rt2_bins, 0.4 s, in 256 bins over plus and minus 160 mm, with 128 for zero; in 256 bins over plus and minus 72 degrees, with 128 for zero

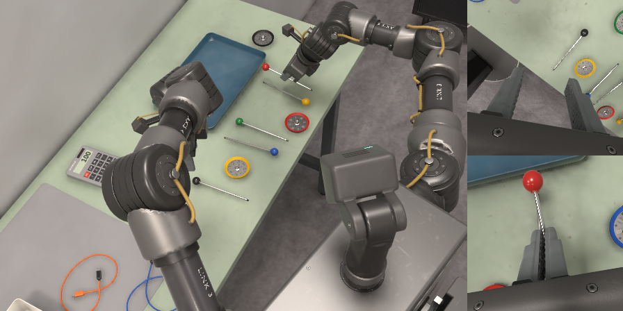R 615 -513 913, 49 11 -86, 21 -98 0, 4. L 507 -56 1141, 0 0 -100, 63 -77 0, 48. Camera -100 374 2199, 42 -38 -83, -75 -66 -7

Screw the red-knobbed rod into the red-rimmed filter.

0 95 209 149 135 99 155 254 112 131 129 128 128 208 150
